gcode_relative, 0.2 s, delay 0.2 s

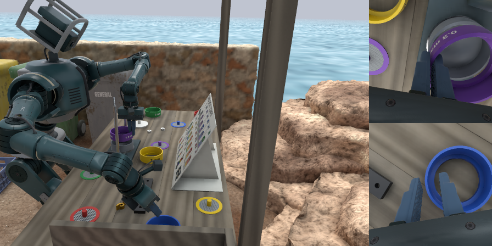R 532 -509 78, 36 36 -86, 71 -70 1, 24. L 351 -5 99, -1 0 -100, -100 -1 1, 4. Base. Camera 645 -1167 613, -4 93 -37, 100 5 2

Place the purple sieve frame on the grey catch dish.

T2 G91 G1 X0.7 Y0.4 Z-8.7 A0.0 B0.0 C0.0 S0.0
